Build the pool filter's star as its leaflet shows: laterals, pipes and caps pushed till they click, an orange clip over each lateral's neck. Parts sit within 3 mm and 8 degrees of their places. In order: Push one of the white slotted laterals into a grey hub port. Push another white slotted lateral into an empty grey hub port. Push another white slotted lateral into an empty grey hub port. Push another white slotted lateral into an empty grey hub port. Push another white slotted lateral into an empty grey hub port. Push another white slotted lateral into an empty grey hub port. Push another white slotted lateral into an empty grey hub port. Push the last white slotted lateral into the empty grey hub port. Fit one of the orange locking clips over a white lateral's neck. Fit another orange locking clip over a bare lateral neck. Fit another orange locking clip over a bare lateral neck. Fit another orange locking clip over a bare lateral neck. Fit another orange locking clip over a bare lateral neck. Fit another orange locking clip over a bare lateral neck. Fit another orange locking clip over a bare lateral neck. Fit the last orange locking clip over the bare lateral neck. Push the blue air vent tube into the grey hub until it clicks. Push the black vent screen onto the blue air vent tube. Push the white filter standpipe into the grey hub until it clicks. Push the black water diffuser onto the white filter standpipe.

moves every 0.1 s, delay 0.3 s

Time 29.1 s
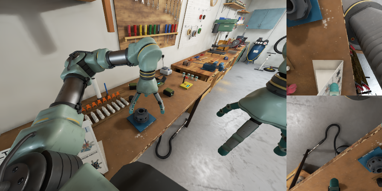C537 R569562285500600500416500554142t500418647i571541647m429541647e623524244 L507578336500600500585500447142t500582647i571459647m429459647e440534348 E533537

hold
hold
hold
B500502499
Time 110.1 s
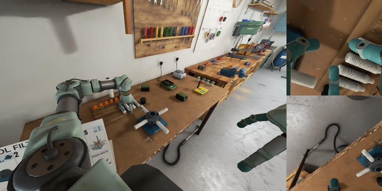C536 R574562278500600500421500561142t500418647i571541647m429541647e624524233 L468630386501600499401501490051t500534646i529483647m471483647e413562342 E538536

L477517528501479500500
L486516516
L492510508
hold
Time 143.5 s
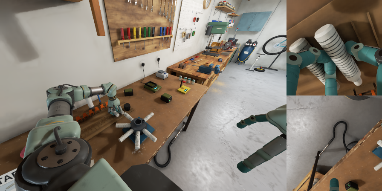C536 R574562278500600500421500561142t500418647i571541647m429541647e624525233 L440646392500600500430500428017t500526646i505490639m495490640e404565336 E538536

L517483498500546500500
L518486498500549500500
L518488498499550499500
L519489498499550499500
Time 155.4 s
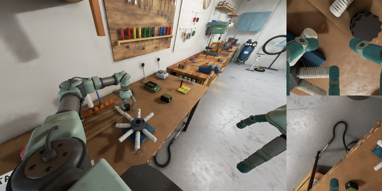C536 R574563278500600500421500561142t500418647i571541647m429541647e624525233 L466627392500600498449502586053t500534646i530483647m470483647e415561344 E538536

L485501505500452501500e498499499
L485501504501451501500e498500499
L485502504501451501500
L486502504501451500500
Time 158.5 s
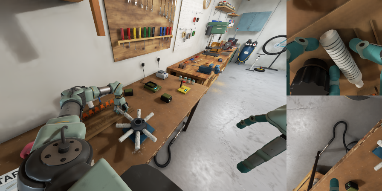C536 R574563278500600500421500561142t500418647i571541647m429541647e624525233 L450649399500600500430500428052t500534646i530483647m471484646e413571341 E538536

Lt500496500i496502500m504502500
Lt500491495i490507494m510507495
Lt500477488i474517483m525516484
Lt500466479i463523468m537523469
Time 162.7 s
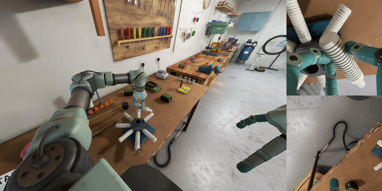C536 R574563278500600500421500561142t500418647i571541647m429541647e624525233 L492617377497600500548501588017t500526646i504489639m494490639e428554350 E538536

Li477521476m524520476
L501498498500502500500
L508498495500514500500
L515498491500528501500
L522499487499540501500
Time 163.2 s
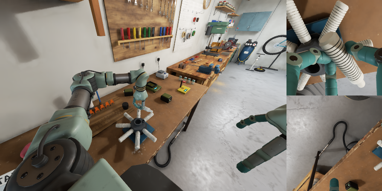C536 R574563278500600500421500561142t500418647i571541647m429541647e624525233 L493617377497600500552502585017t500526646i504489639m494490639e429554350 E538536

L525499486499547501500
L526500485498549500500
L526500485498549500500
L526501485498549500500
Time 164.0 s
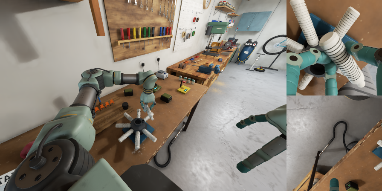C536 R574563278500600500421500561142t500418647i571541647m429541647e624525233 L505618371496600500597504524017t500526646i504489639m494490639e438552353 E538536

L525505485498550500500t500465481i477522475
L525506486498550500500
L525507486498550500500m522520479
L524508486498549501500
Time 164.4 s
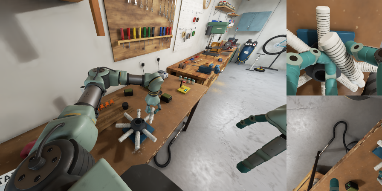C536 R574563278500600500421500561142t500418647i571541647m429541647e624525233 L513619367496600500596504474017t500526646i504489639m494490639e445551354 E538536

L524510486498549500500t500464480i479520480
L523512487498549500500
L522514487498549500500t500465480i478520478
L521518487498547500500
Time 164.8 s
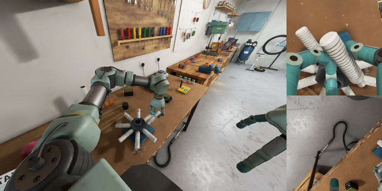C536 R574563278500600500421500561142t500418647i571541647m429541647e624525233 L520622363495600500571503429017t500526647i504490639m494490639e453550355 E538536

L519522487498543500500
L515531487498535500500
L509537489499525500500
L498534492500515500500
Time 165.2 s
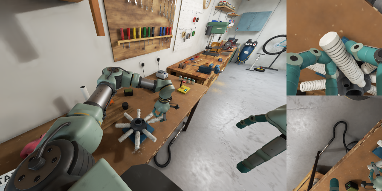C536 R574563278500600500421500561142t500418647i571541647m429541647e624525233 L527627360495600500528501404017t500526647i504490639m494490640e460550355 E538536

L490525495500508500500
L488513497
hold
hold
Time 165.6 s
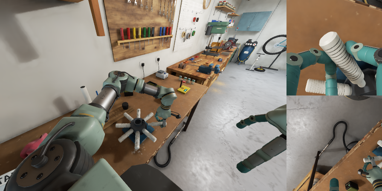C536 R574563278500600500421500561142t500418647i571541647m429541647e623525233 L529637357495600500501500400017t500526647i504490639m494490640e466555355 E538536

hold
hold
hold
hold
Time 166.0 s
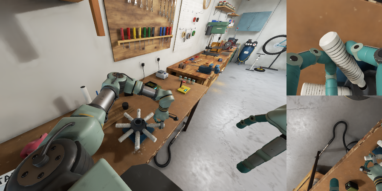C536 R574563278500600500421500561142t500418647i571541647m429541647e624525233 L527640357495600500499500400017t500526647i504490639m494490640e464557355 E538536

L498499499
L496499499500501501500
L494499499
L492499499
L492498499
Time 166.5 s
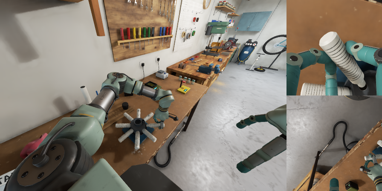C536 R574563278500600500421500561142t500418647i571541647m429541647e624525233 L527640357495600500499500400017t500526647i504490639m494490640e463557355 E538536

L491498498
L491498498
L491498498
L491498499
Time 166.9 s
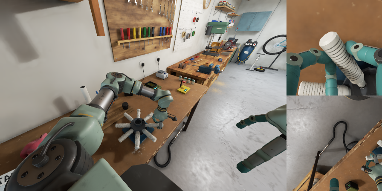C536 R574563278500600500421500561142t500418647i571541647m429541647e624525233 L525640357494600500498500400017t500526647i504490639m494490640e462557355 E538536

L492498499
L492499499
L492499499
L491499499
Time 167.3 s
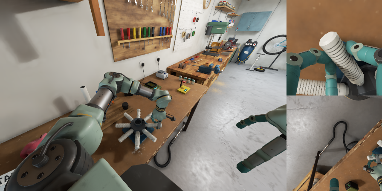C536 R574563278500600500421500561142t500418647i571541647m429541647e624525233 L522640357494600500498500400017t500526647i504490639m494490640e460556355 E538536

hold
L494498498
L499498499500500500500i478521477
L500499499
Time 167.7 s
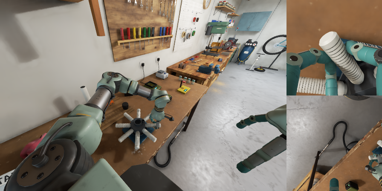C536 R574563278500600500421500561142t500418647i571541647m429541647e624525233 L520640357494600500498500400017t500526647i504490639m494490639e457556355 E538536

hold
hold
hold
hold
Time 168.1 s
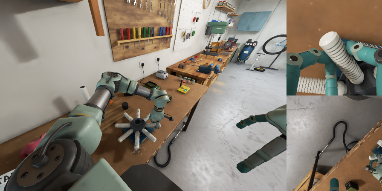C536 R574563278500600500421500561142t500418647i571541647m429541647e623525233 L520640357494600500498500400017t500526647i504490639m494490640e457556355 E538536

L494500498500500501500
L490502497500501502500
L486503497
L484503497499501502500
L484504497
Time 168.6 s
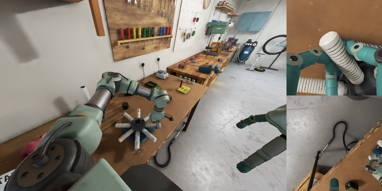C536 R574563278500600500421500561142t500418647i571541647m429541647e623525233 L520640357494600500498500400017t500526647i504490639m494490639e457556355 E538536

Lt500463478i478520479
L492502498
L497500499500499501500
L501499500
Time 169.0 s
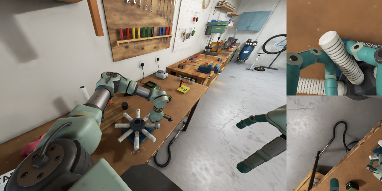C536 R574563278499600500421500561142t500418647i571541647m429541647e622525233 L518640356494600500497500400016t500526647i504490639m495490639e454556355 E538536

L503498500500499500500
L503498500
hold
hold
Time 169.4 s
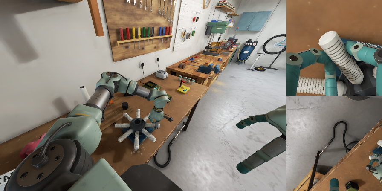C536 R574563278500600500421500561142t500418647i571541647m429541647e623525233 L519640356494600500498500400017t500526646i504490639m494490640e456556355 E538536

hold
hold
hold
L500499499500500500500
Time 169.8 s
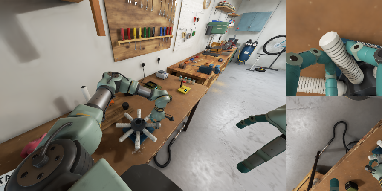C536 R574562278500600500421500561142t500418647i571541647m429541647e624525233 L521640357494600500499500400016t500526647i504490639m494490640e458556355 E538536

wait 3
Lt500468482i481517483m521516483
Lt500485494i492508494m509508494
Lt500501500i501500500m499500500
Lt500502500i502499500m498499500
Lt500503500i504499500m497499500
Lt500502499i504499500m497499500
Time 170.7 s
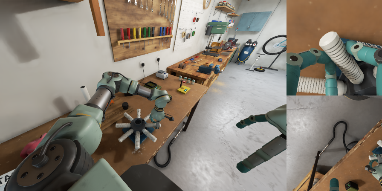C536 R574563278500600500421500561142t500418647i571541647m429541647e624525233 L520640357494600500499500400017t500526647i504489639m494490640e458556356 E538536

hold
Lt500501500
L500497498i505498502m495498502
L501484498t500503500i516495505m487496504
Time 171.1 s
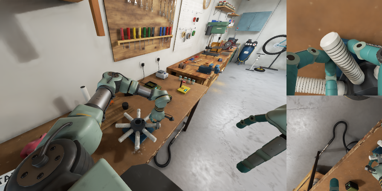C536 R574563278500600500421500561142t500418647i571541647m429541647e624525233 L520640357494600500498500400024t500530647i507488639m491488640e458556355 E538536

L501466499t500498500i515500508m489501506
L492451500501496500500t500489500i508503506m494502505
L478446500501491500500i497505502
L462451500501481500500t500495500i496503500m503502501
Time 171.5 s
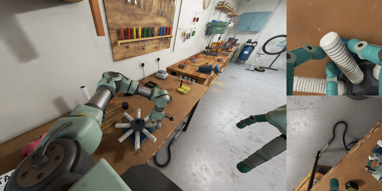C536 R574563278500600500421500561142t500418647i571541647m429541647e624525233 L521638357494600500498500400036t500532647i517485643m482486643e458556355 E538536

L449459500502471499500t500498499i497502499m503502499
L442470501502462499500t500489495i486508493m515509493
L440478501502456499500t500497499i496502498m504503498
L440485501502453500500t500489496i486508493m514508493
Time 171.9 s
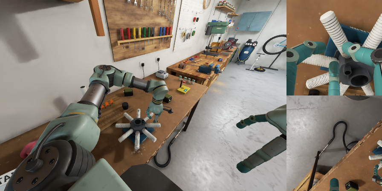C536 R574563278500600500421500561142t500418647i571541647m429541647e623525233 L514624357494600500509501400029t500522647i519489647m480488647e451547355 E538536

L441489500502452500500t500505503i505497504m495497504
L441491501503451500500i506497504m494496504
L441493500503451500500
L440495501502451500500
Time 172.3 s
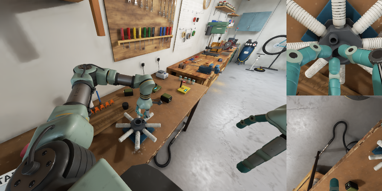C536 R574563278500600500421500561142t500418647i571541647m429541647e624525233 L497617358495600500551502414007t500513643i509495642m491495642e433546351 E538536

L440497500502451500500
L440498501502452499500
L441499500502452499500
L441499501502452499500
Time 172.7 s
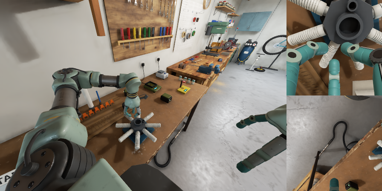C536 R574563278500600500421500561142t500418647i571541647m429541647e624525233 L479615358496600500586504450023t500520647i517491647m483490647e415548344 E538536

L441501500502451500500
L440501500502451500500
L440502501502451500500
L440503501502452500500
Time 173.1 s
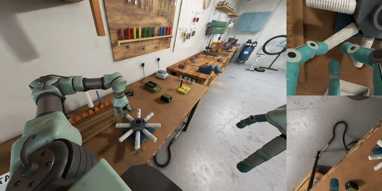C536 R574563278500600500421500561142t500418647i571541647m429541647e624525233 L461615359497600500600503498024t500520647i517490647m483490647e400552334 E538536

L441504501501452500500e472514462
L441504500501452500500
L441504500501451500500
L441505500501451500500
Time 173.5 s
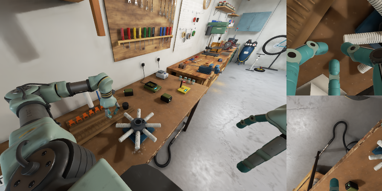C536 R574563278500600500421500561142t500418647i571541647m429541647e624525233 L444616359497600500588502547024t500520647i517490647m483490647e388556321 E538536

L441505501501451500500e481514465
L441505501501452500500e485514469
L441505501501452500500e487516470
L441506500501452500500e489512473
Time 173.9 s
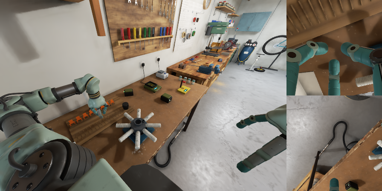C536 R575563278500600500421500561142t500418647i571541647m429541647e624525233 L426618360498600500554501584024t500520647i517490647m483490647e380561309 E538536

L441507501501452500500e491513475
L441507500501451500500
L441507501501451500500
L440508500501452500500
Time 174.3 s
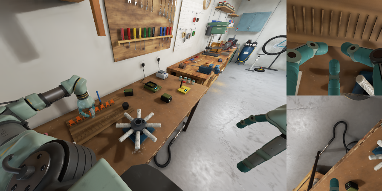C536 R575563278500600500421500561142t500418647i571541647m429541647e625525233 L408620361499600500507500600024t500520647i517490647m483490647e376565300 E538536

L438508501501454500500e498511489
L436510501501460500500e499510492
L435511501500468500500e501510497
L443514500500479500500e501506499
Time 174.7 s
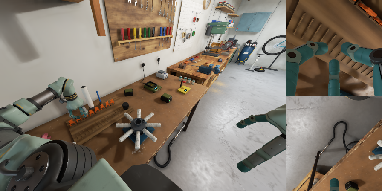C536 R575563278500600500421500561142t500418647i571541647m429541647e625525233 L390623361499600500458500591024t500520647i517490647m483490647e374568294 E538536

L454517499500488500500e502506502
L471514499
hold
hold
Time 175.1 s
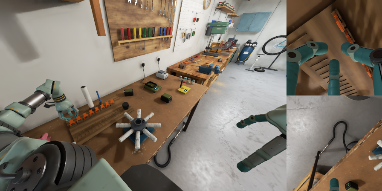C536 R575563278500600500421500561142t500418647i571541647m429541647e625525233 L372627362500600500430500572024t500520647i517490647m483490647e374571291 E538536

hold
hold
L499505499
L499512499501499500500
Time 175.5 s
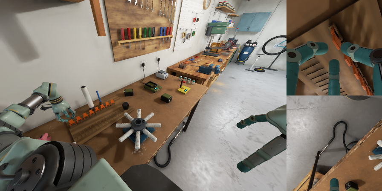C536 R575563278500600500421500561142t500418647i571541647m429541647e625525233 L366630362500600500428500570024t500520647i517490647m483490647e374572292 E538536

L499517499
L500519499
L500516498
L501513498
hold
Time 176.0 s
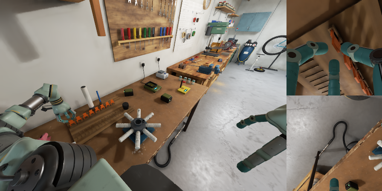C536 R575563278500600500421500561142t500418647i571541647m429541647e625525233 L366633362500600500428500569024t500520647i517490647m483490647e374573292 E538536

hold
L500500499
Lt500495500i496502500m504503500
Li495503500m505503500
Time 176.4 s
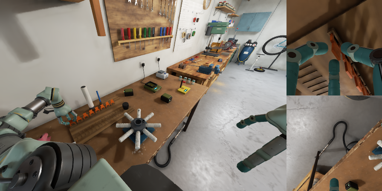C536 R575563278500600500421500561142t500418647i571541647m429541647e625525233 L366638362500600500428500569024t500520647i517490647m483490647e375576292 E538536

Lt500495500
Lt500495500i495503500m505503500
Lt500495500i495503500m505503500
Lt500495500i495503500m505503500
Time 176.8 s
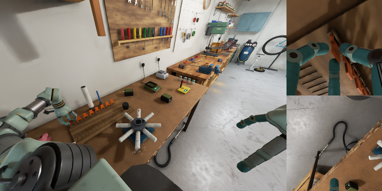C536 R575563278500600500421500561142t500418647i571541647m429541647e625525233 L366639362500600501428500569018t500517647i515492647m485492647e375576292 E538536

Lt500500499i499501499m506503499
Lt500500499m506504499
Lt500491496i490506494m509506494
Lt500477488i474515482m522514482
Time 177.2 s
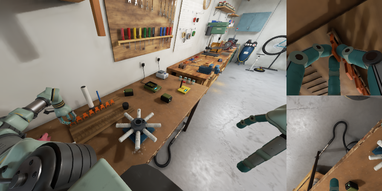C536 R575563278500600500421500561142t500418647i571541647m429541647e625525233 L366639362500600501428500569008t500512647i510494648m490494648e375576292 E538536

Lt500466477i464521466m533520466
Lt500465473i463522460m536522460
Lt500466474m536522459
hold
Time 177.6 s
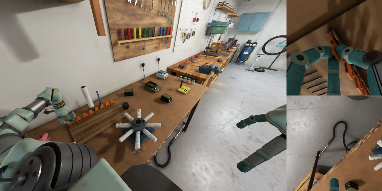C536 R575563278500600500421500561142t500418647i571541647m429541647e625525233 L366639362500600501428500569001t500511647i506495645m495496646e375576292 E538536

hold
hold
hold
L500499498
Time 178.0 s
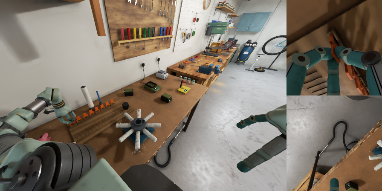C536 R575563278500600500421500561142t500418647i571541647m429541647e625525233 L366639362500600501428500569000t500509646i505495645m495495646e375576292 E538536

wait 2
L500485498
L502471498e498490501
L511463496500501500500
L525463494500503500500
L546469490499511500500
L564474488499520500500e497491496
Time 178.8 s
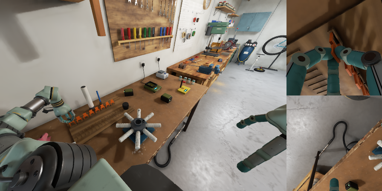C536 R575563278500600500421500561142t500418647i571541647m429541647e625525233 L366635362500600501428499569000t500509646i505495645m495495646e374575291 E538536

L577479486499529500500e499494501
L584482484500535500500e501495506
L586483483500538500500e503494513
L587484483500539499500e506492521
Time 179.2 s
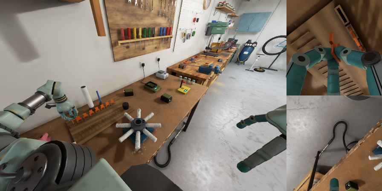C536 R575563278500600500421500561142t500418647i571541647m429541647e625525233 L379626360500600500436500577000t500509646i505495645m495495646e373571290 E538536

L587485483499539499500e508490528
L587485483499539499500e512488536
L587486483499540499500e517486544
L587487483499540499500e522484550
